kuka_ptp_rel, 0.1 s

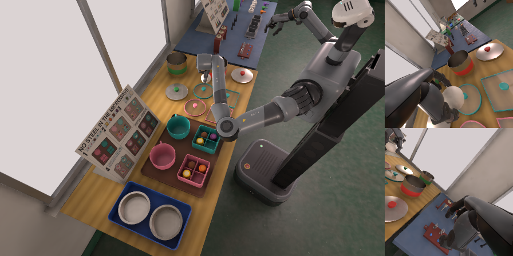R joints -16 52 35 130 75 -72 -8, 468 -419 236, 24 8 -97, 91 34 25, 26, tips 17 17 123, 26 76 125, 6 43 74, -13 41 66. L joints 40 59 -32 114 75 -68 -2, 580 150 190, 1 -1 -100, -61 79 -1, 31, tips 16 -14 124, 26 -78 125, 6 -45 63, -14 -42 56. Torso joints 627. Base. Camera 60 906 1026, 35 -43 -83, -78 -62 -1

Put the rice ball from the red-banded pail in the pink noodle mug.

R: PTP_REL {A1 0.01, A2 0.01, A3 -0.02, A4 0.03, A5 -0.03, A6 0.00, A7 0.05}
R: GRIP(26.1)
L: PTP_REL {A1 -3.23, A2 3.02, A3 2.99, A4 0.73, A5 1.79, A6 0.78, A7 -0.43}
L: GRIP(15.7)
